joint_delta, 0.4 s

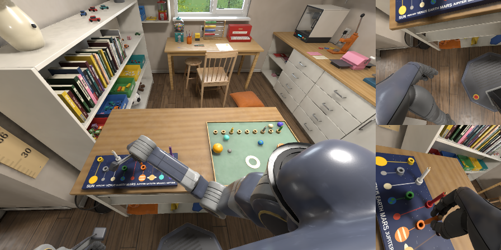R joints -21 23 -15 90 -7 -77 21, 496 29 128, -1 0 -100, 97 26 -1, 5, tips 15 36 124, 24 55 126, 6 56 126, -10 41 61, -21 40 55. L joints 10 -25 0 140 0 -110 0, 187 214 135, -52 -9 -85, -84 -14 53, 96, tips 15 12 123, 21 -106 124, 4 -106 125, -13 -107 122, -28 -104 102. Torso joints 650. Base. Head -26 48. Camera 103 -34 729, 60 -30 -74, -45 -90 0

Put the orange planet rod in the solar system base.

R501469496460484570513495t500504499i499498499m500498499r500500500l500500500 E500500
